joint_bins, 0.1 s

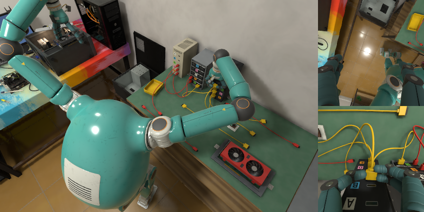R joints 118 89 -79 96 99 -89 -41, 553 -362 937, 13 -3 -99, 26 97 0, 16, tips 0 -18 129, 12 13 129, -12 17 131. L joints 47 146 5 83 -35 115 -77, 329 389 1221, 0 0 -100, 0 -100 0, 126, tips 0 75 145, 12 -74 147, -12 -74 147. Torso joints 362. Base. Camera -250 -402 1722, 55 28 -79, 41 -91 -4

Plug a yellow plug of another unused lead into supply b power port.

128 126 128 124 128 127 126 1 128 128 128 128 128 128 128 128 128 128 128 128 128 128 128 128 255 128 128 128 128 128 128 128 128 128 128 128 128 128
